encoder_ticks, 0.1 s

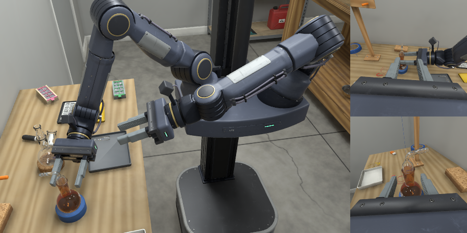R joints 54 31 -24 110 116 68 24, 381 -607 108, 93 -23 -28, -24 -97 0, 56. L joints -38 68 28 68 49 16 85, 373 -439 247, -4 -95 -31, -100 4 0, 40. Torso joints 534. Camera 956 -399 755, -77 12 -63, 16 99 -2
2657,2399,1776,3297,3367,2821,2317,56,1610,2826,2371,2820,2611,2231,3011,40,534

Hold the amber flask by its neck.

2683,2340,1752,3344,3310,2848,2332,56,1611,2826,2371,2820,2611,2231,3011,40,534
